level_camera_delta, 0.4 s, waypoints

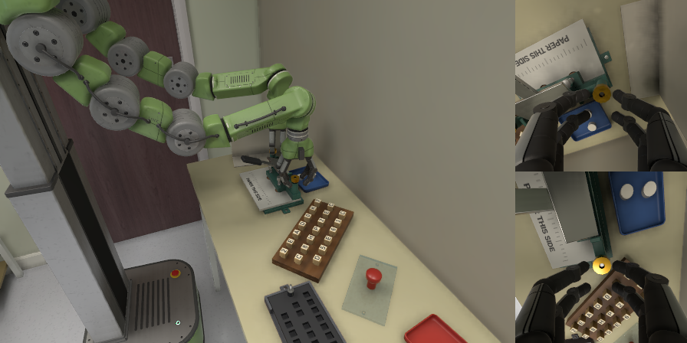R 94 605 833, 0 100 0, 99 0 16, 33, tips 18 -24 147, 18 24 146, -18 24 147, -18 -24 147. L 48 605 1025, 0 100 0, 8 0 100, 32, tips 19 24 147, 18 -24 146, -18 -24 147, -18 24 146. Base. Camera 1514, -2 57 82, 100 4 0

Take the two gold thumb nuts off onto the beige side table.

R497506500499522500499t500499500i500501501m500501500r500499500 L500506499500508500501t500500500i500500500m500500500r500500500 B500500500
